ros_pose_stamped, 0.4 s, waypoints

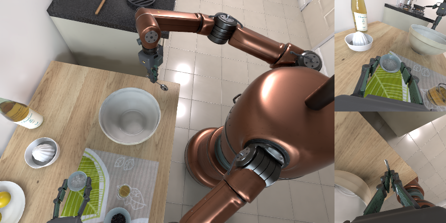R 637 119 95, -14 0 -99, -2 -100 0, 6. L 569 668 70, 59 -65 -47, -74 -67 0, 69. Camera 372 490 782, 14 -36 -92, -79 -60 11
right_pose: {position: {x: 0.6369, y: 0.1186, z: 0.0948}, orientation: {x: -0.998, y: 0.009, z: 0.068, w: 0.000}}
right_gripper: {position: 0.0059}
left_pose: {position: {x: 0.5687, y: 0.6683, z: 0.0705}, orientation: {x: 0.784, y: -0.348, z: 0.470, w: 0.208}}
left_gripper: {position: 0.0693}

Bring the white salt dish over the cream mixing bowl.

right_pose: {position: {x: 0.6368, y: 0.1185, z: 0.0948}, orientation: {x: -0.998, y: 0.008, z: 0.068, w: 0.000}}
right_gripper: {position: 0.0000}
left_pose: {position: {x: 0.5478, y: 0.6273, z: 0.1139}, orientation: {x: 0.784, y: -0.348, z: 0.470, w: 0.208}}
left_gripper: {position: 0.0635}
